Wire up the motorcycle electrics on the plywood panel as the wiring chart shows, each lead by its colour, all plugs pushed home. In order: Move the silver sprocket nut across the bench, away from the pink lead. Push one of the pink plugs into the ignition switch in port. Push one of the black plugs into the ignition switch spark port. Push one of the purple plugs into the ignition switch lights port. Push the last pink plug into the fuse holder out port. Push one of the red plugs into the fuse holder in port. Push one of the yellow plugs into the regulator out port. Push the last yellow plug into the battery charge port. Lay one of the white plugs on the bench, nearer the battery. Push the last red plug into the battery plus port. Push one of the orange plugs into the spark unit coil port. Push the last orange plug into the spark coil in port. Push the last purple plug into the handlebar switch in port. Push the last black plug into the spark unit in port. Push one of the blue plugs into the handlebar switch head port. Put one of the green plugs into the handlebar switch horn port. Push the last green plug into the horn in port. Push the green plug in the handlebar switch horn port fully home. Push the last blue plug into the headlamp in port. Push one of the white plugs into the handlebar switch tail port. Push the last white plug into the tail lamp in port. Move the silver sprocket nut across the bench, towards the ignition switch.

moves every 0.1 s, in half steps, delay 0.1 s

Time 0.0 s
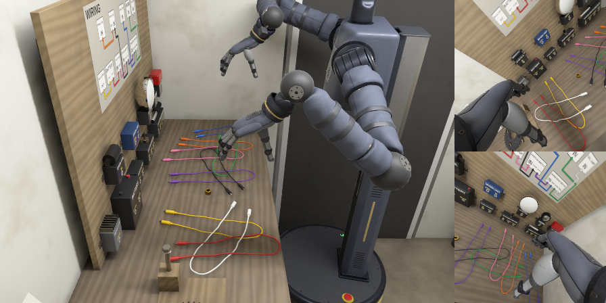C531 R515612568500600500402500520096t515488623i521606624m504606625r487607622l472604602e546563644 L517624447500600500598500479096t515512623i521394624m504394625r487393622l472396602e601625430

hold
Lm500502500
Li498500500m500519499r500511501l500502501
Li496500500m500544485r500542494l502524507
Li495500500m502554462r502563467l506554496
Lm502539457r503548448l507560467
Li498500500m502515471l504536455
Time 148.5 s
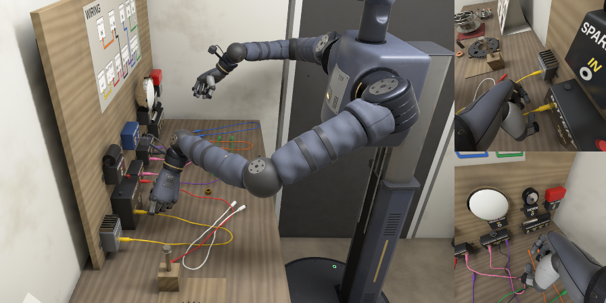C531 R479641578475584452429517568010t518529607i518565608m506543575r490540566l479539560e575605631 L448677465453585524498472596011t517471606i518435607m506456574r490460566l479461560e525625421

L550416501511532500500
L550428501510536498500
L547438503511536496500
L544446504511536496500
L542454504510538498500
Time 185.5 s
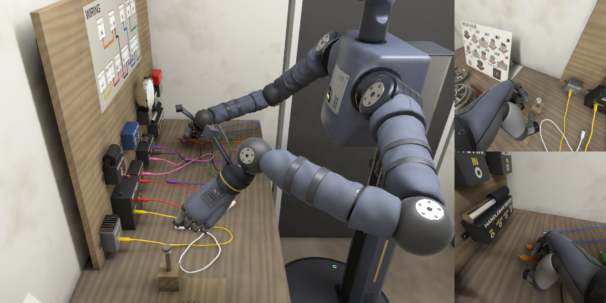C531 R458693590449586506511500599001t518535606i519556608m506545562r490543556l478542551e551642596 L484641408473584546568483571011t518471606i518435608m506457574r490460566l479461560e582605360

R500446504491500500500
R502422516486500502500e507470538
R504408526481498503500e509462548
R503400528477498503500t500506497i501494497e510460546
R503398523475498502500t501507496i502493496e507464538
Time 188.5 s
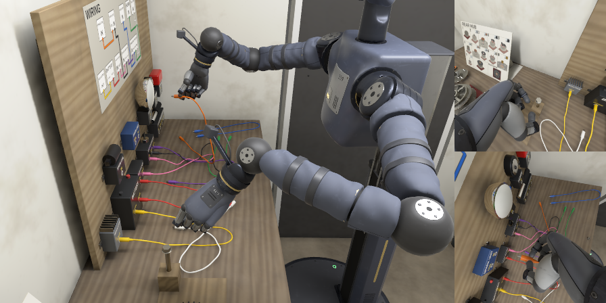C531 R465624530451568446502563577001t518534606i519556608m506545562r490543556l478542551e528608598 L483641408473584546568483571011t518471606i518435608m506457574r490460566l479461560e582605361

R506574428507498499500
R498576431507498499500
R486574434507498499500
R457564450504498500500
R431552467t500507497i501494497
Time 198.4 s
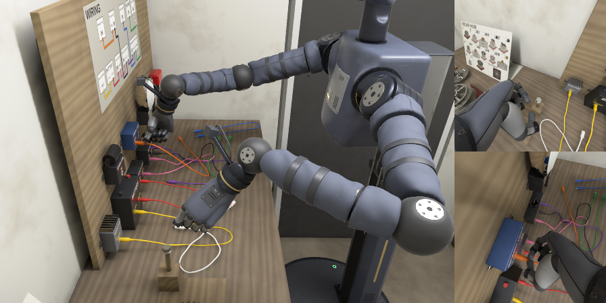C531 R438652508455573449501557582000t517537606i520554608m507545563r490543556l478541551e516614565 L484641409473584546568483571011t518471606i518435608m506457574r490460566l479461560e582605360

Rt500495500i499505500
Rt500492502i498512500m500499505r500498504l500500503
Rt501495501m500498507r500499504l500499503
Rt501498500i499505500m500499507r500498507l501498506
Rt501500499m500500506
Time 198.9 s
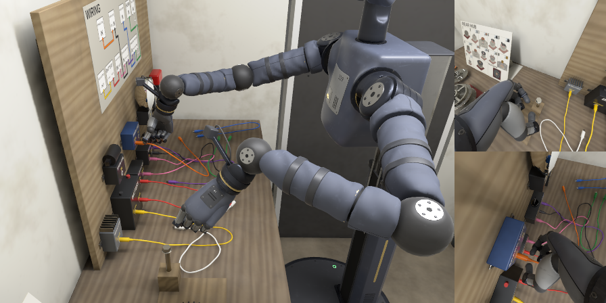C531 R438652508455574449501557582010t517529608i518565608m507543567r490541559l478541553e516614565 L483641408473584546568483571011t518471606i518435608m506457574r490460566l479461560e582605360

Rr499500503l500500503
Rr500500502l500500502
Rm500500501r500500502
R502500501
R504498502r500500501l500500501
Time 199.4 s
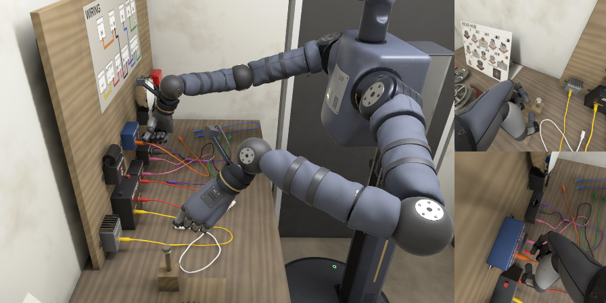C531 R438652508455574449501557582011t517529607i517566608m507543574r490540565l479539559e516614565 L483641408473584546568483571011t518471606i518435608m506457574r490460566l479461560e582605360

R508492506
R517484510
R534478513500498500500
R548474511502496501500e509498539
R558476506508484501500e510494542
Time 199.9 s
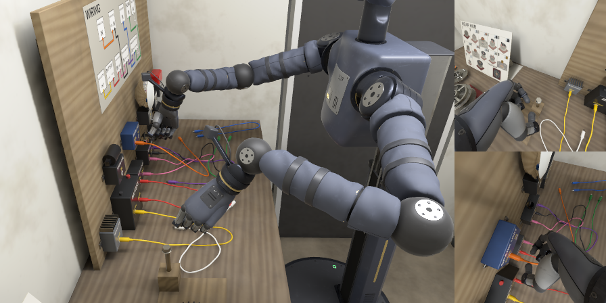C531 R445648510456574449500557582011t517529607i517566608m507543574r490540566l478539560e518614572 L483641409473584546568483571011t518471606i518435608m506457574r490460566l479461560e582605361

R564480500514472502500
R561486497516468503500
R552490497515468505500
R545494498515468505500
R543496497515468507500
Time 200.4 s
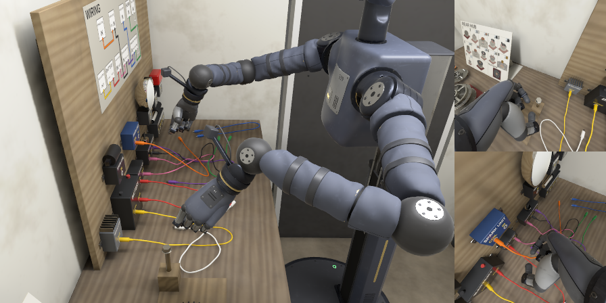C531 R461644510467579449473544586011t517529607i517566608m507543574r490540566l478539560e521614581 L484641408473584546568483571011t518471606i518435608m506457574r490460566l479461560e582605360

R541496496514466508500
R539496496514466508500
R537498495513468510500e508490526
R537500497511468509500e509490528
R537504495510468511500e512494527
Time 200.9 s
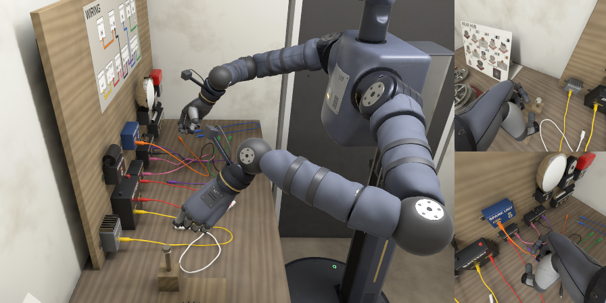C531 R472644509475583450444530577011t517529607i517566608m507543574r490540566l478539560e523612588 L484642408473584546568483571011t518471606i518435608m506457574r490460566l479461560e582605360

R537506495510468511500
R534506493508472510500
R529506493505478509500
R523506497504484506500
R516504498503490503500
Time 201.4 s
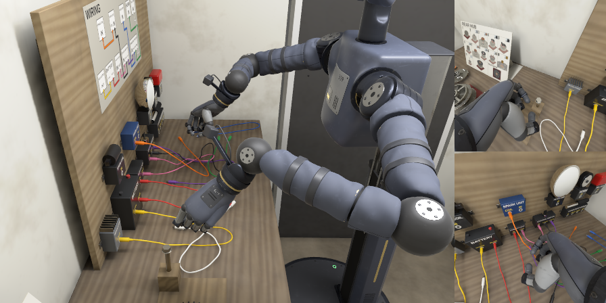C531 R481646508479584451425519563011t517529607i517566608m507543574r490540566l478539560e526612594 L484641408473584546568483571011t518471606i518435608m506457574r490460566l479461560e582605360

R510502498501494503500
hold
R500500500
hold
hold
B500500495
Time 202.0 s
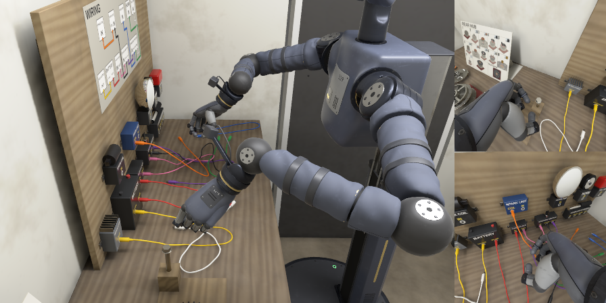C531 R482646508480584450423518561011t517529607i517566608m507543574r490540566l478539560e527612594 L484641408473584546568483571011t518471606i518435608m506457574r490460566l479461560e582605360

B500500485
B500500474
R500500504 L498500504 B500500464
B500500455
B500500446
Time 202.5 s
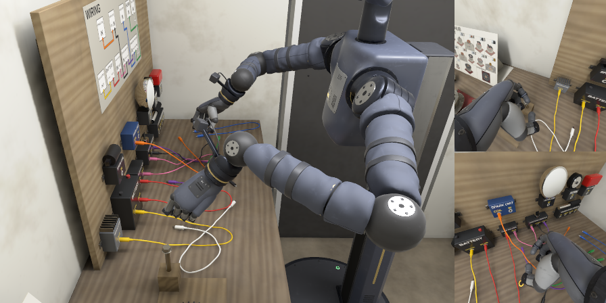C531 R484646522474584453430518569011t517529607i517566608m507543574r490540566l478539560e538612603 L475642423478584549575483563011t518471606i518435608m506457574r490460566l479461560e567606365

L501498503 B500500439
B500500434
R501500503 B500500429
L499500502 B500500425
R502500501500502500500 B500500422
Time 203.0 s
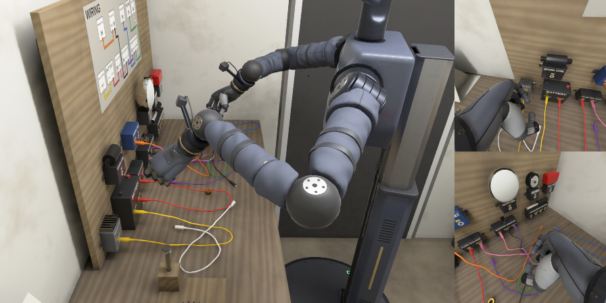C531 R495646554463584461450518585011t517529607i517566608m507543574r490540566l478539560e568612619 L460641461491584553589483542011t518471606i518435608m506457574r490460566l479461560e535606381

B500500421
L502500501 B500500422
B500500424
B500500428
B500500432
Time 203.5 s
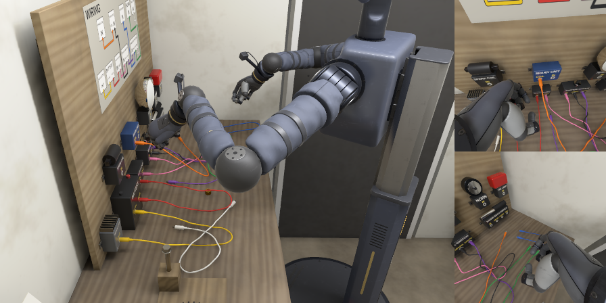C531 R517646586453584474478518596011t517529607i517566608m507543574r490540566l478539560e605612626 L457642507507584553597483514011t518471606i518435608m506457574r490460566l479461560e504606408

B500500439
B500500446
B500500454
L499500497 B500500463
R498500499 B500500473
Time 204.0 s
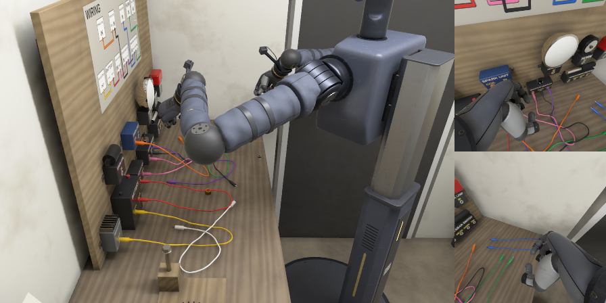C531 R536646603449584483497518598011t517529607i517566608m507543574r490540566l478539560e631612625 L462641537517585551598483495011t518471606i518435608m506457574r490460566l479461560e489606431

L500500496 B500500483
R497500497500498500500 L498500495
hold
hold
L500498500
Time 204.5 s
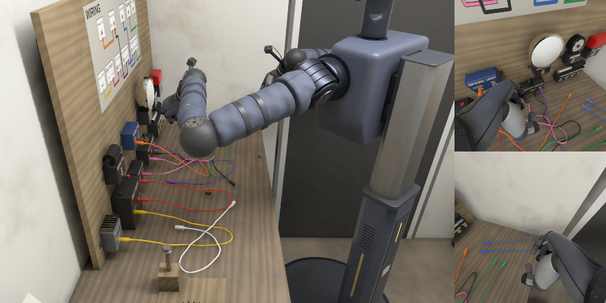C531 R539646605449584484499518598011t517529607i517566608m507543574r490540566l478539560e635613624 L463642541519584550598483492011t518471606i518435608m506457574r490460566l479461560e487605434

hold
hold
hold
L504510515501492503500
L509522535500484504500
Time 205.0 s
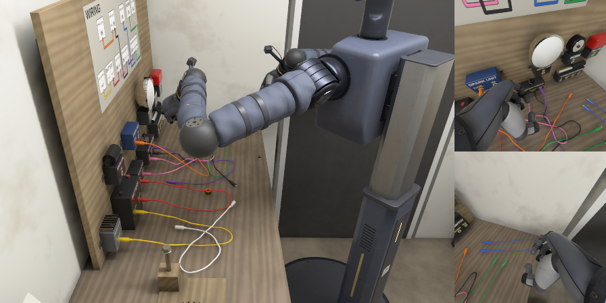C531 R539646604449584484499518598011t517529607i517566608m507543574r490540566l478539560e634613624 L463642542517584551599484494011t518471606i518435608m506457574r490460566l479461560e487607436

L514538561499478506500
L516550582499476508500
L516556591499476508500
L516558592499478508500
L515560590501478507500
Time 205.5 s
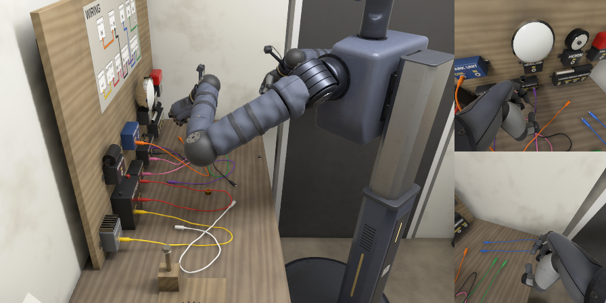C531 R539646605449584484499518598011t517529607i517566608m507543574r490540566l478539560e634612624 L466655563501586552598490515011t518471606i518435608m506457574r490460566l479461560e488629463

L514562587501478507500e528546604
L507564587499480508500
L501566586497480507500
L496570582498478505500
L489570574499478506500
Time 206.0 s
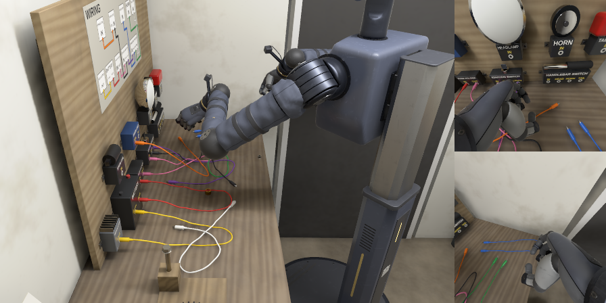C531 R539646605449584485499518598011t517529607i517566608m507543574r490540566l478539560e634612624 L467671585487586550594495532011t518471606i518435608m506457574r490460566l479461560e495638486

L481566557499482506500
L476556540499486506500
L473540521498490504500e514494541
L476526509499492502500e506492525
L485514500
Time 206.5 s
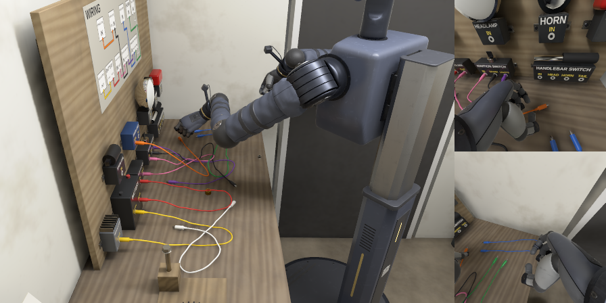C531 R539646605449584484499518598011t517529607i517566608m507543574r490540566l478539560e634613624 L460687597477586546589500546011t518471606i518435608m506457574r490460566l479461560e504640507

hold
L499502497
hold
L500500500
hold
hold
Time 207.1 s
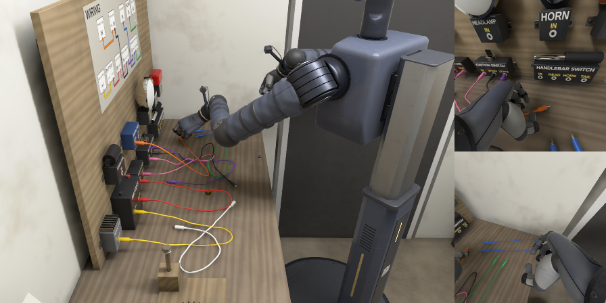C531 R539646605449584484499518598011t517529607i517566608m507543574r490540566l478539560e634613624 L459687597476586546589500546011t518471606i518435608m506457574r490460566l479461560e505640507

L489504510
L478512519
L475532522
L478548521
L488544512
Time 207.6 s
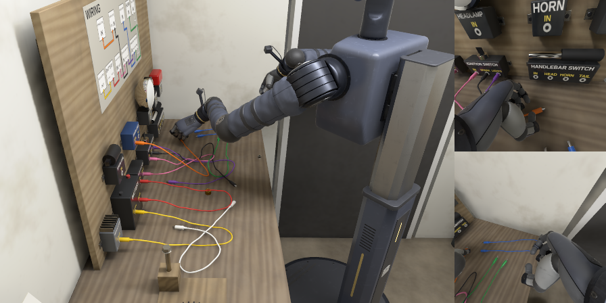C531 R539646605449584484499518598011t517529607i517566608m507543574r490540566l478539560e634613624 L454694601476586546589500546011t518471606i518435608m506457574r490460566l479461560e508638514

L497532503
L501524498
L500520500
L500514500
L500508500
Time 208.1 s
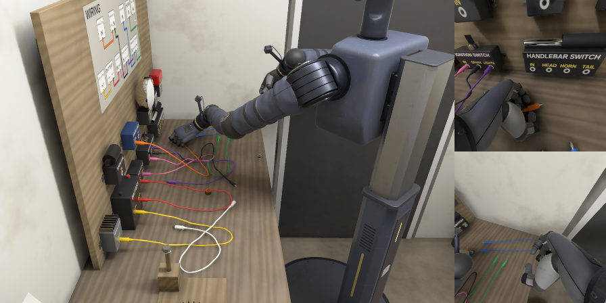C531 R539646605449584484499518598011t517529607i517566608m507543574r490540566l478539560e634613624 L454700602476586546589500546010t518471606i518435607m506457574r490460566l479461560e511638517

L500508500
hold
hold
Lt499496501i500504501
hold
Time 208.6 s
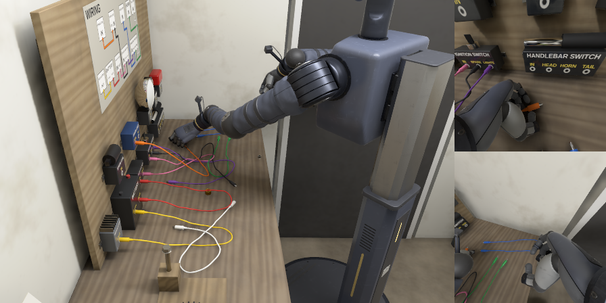C531 R539646604449584484499518598011t517529607i517566608m507543574r490540566l478539560e634613624 L454700602476586546589500546009t518471606i518436607m506457574r490460566l479461560e511638518

Li500505500
L501508498t500497500i501505500
Li501505500
Lt499498500i500505500
Lt499500500i499500500
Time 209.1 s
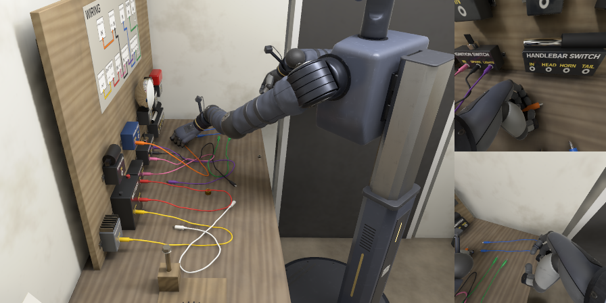C531 R539646605449584484499518598011t517529607i517566608m507543574r490540566l478539560e634613624 L454700602476586546589500546002t518467606i519443608m506457574r490460566l479461560e511638517

Lt500497498i501504498m500500499r500500499l500499499
Lt500492496i501508496m500500497r500500497l500500497
Lt500489494i502511494l501500497
Lt500489495m500500497r500500497l501500497
Li502510495m500500497r500500497
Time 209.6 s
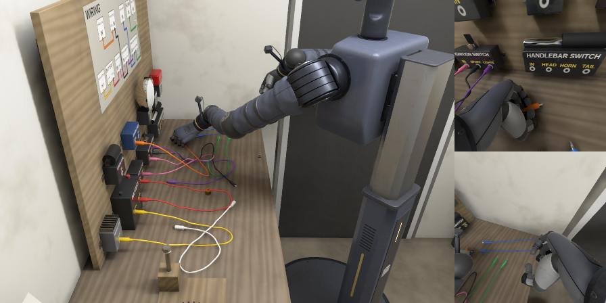C531 R539646605449584484499518598011t517529607i517566608m507543574r490540566l478539560e634613624 L454700602476586546589500546000t518465605i519444607m506457571r490460563l479461556e511638518

Lm500500497r500500497l500500498
Lm500500497r500500497l500500498
hold
L501500498m500500497r500499497l500499498
L501494498
L500486500t501491496i502509496m500500497l500499498
